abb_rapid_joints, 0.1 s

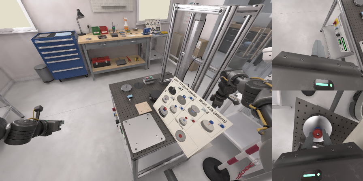R joints 79 52 -101 31 -75 12 30, 513 -667 864, -1 0 -100, -66 75 0, 30. L joints 35 53 -31 119 -70 -42 -74, 557 330 943, 65 -16 -74, -24 -97 0, 0. Torso joints 770. Base. Camera 132 -18 1475, 74 -16 -65, -21 -98 0
T_ROB_R: MoveAbsJ [79.4,51.8,-100.5,31.2,-74.7,12.3,30.0], vmax, fine, tool0;
T_ROB_R: g_MoveTo 30.4;
T_ROB_L: MoveAbsJ [35.3,53.0,-31.3,118.7,-69.9,-42.1,-73.9], vmax, fine, tool0;
T_ROB_L: g_MoveTo 0.0;
Set_torso [770.3];
Set_base [0.0,0.0,0.0];

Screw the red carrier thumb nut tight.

T_ROB_R: MoveAbsJ [77.6,51.9,-96.2,30.5,-75.0,9.6,60.8], vmax, fine, tool0;
T_ROB_R: g_MoveTo 1.4;
T_ROB_L: MoveAbsJ [34.3,52.9,-31.2,118.2,-68.5,-42.4,-75.4], vmax, fine, tool0;
Set_torso [775.6];
